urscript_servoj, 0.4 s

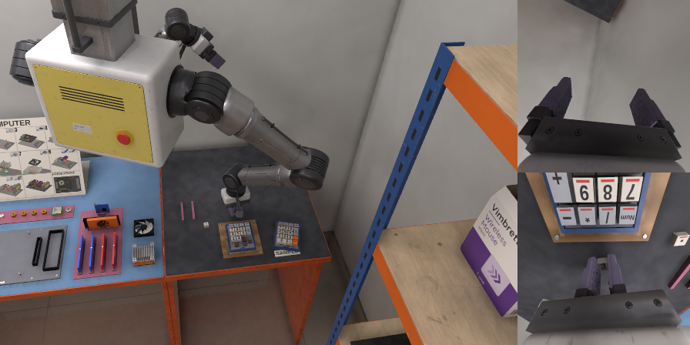R joints 18 52 -83 105 27 -58 37, 221 -271 36, 0 0 -100, -55 83 0, 15. L joints 45 -4 -45 115 30 -102 17, 456 -118 517, 42 -53 -74, 78 62 -1, 94. Torso joints 590. Base. Camera -838 -524 1298, 71 12 -70, 23 -97 7
servoj([0.3066, 0.9119, -1.4573, 1.8376, 0.4744, -1.0045, 0.6427]) # right
rq_move(213) # right
servoj([0.7875, -0.0781, -0.7848, 2.0060, 0.5270, -1.7798, 0.3021]) # left
rq_move(0) # left
set_torso([0.590])
set_base([0.000, 0.000, 0.0000])

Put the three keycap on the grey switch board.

servoj([0.3847, 0.9939, -1.5829, 1.9547, 0.4477, -1.0033, 0.2474]) # right
rq_move(226) # right
